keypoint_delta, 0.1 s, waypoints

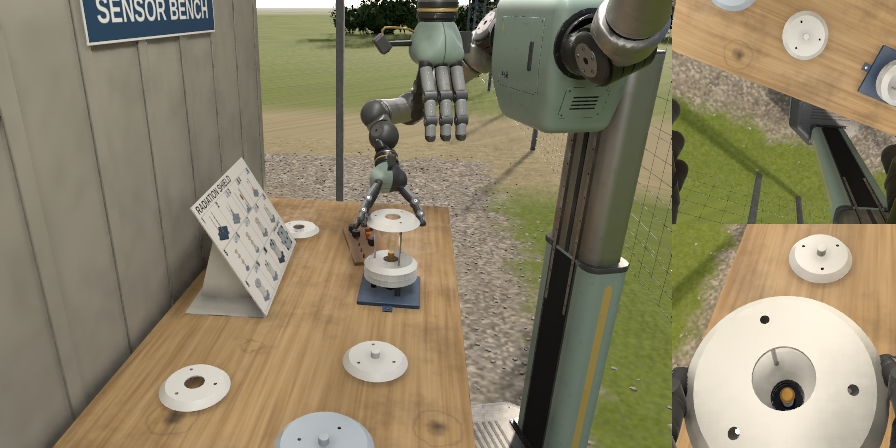R 134 467 1175, 6 70 -71, -99 -2 -10, 119, tips 0 -69 146, 23 79 145, 0 68 148, -23 86 142. L 148 164 838, 0 100 1, -15 0 99, 126, tips 0 76 145, 23 -74 147, 0 -74 147, -23 -74 147. Base. Camera 660, 0 38 93, 100 0 0

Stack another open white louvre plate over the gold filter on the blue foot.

R501505501485500498512499501t500525505i500500500m500460503r500503498 L500500501500501499500499499 B500501500
